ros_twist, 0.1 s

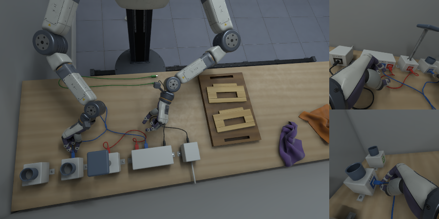R 721 -373 32, 76 -9 -64, -7 -100 6, 0, tips 15 41 124, 16 58 126, 7 44 66, -10 41 59, -21 40 53. L 656 -39 86, 30 -75 -59, -96 -24 -17, 12, tips 15 -28 124, 15 -66 126, 7 -43 74, -10 -40 66, -21 -39 59. Base. Camera 826 -81 907, -27 16 -95, 14 98 13

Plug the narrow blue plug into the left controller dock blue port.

right_twist: {linear: {x: -0.061, y: 0.009, z: 0.060}, angular: {x: 0.00, y: 0.00, z: 0.00}}
right_gripper: {position: 0.007}
right_thumb: {thumb_x: -0.001, thumb_y: -0.017, thumb_z: -0.001}
right_index: {index_x: 0.000, index_y: 0.000, index_z: 0.000}
right_middle: {middle_x: 0.009, middle_y: -0.011, middle_z: 0.025}
right_ring: {ring_x: 0.000, ring_y: 0.000, ring_z: 0.000}
right_little: {little_x: -0.007, little_y: 0.001, little_z: -0.011}
left_twist: {linear: {x: -0.230, y: 0.132, z: 0.012}, angular: {x: 0.16, y: 0.20, z: -0.25}}
left_gripper: {position: 0.012}
left_thumb: {thumb_x: 0.000, thumb_y: 0.000, thumb_z: 0.000}
left_index: {index_x: 0.000, index_y: 0.000, index_z: 0.000}
left_middle: {middle_x: 0.000, middle_y: 0.000, middle_z: 0.000}
left_ring: {ring_x: 0.000, ring_y: 0.000, ring_z: 0.000}
left_little: {little_x: 0.000, little_y: 0.000, little_z: 0.000}
cmd_vel: {linear: {x: 0.000, y: 0.000}, angular: {z: 0.00}}
